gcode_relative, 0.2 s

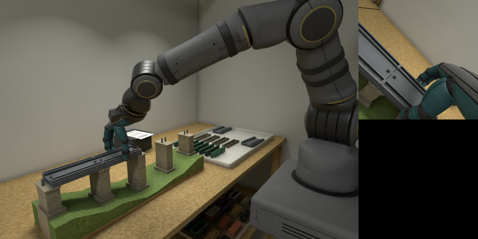R 469 331 975, 3 1 -100, 100 -1 3, 51, tips 12 6 104, 18 70 105, 3 70 105. Base. Camera 6 622 1181, 64 -74 -23, -76 -65 -1

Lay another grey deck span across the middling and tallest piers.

G91 G1 X0.5 Y0.2 Z-0.4 A0.0 B0.0 C0.0 S54.9
M100 (thumb) -0.2 -10.8 0.1
M100 (index) -0.1 7.8 0.1
M100 (middle) 0.2 5.7 0.3
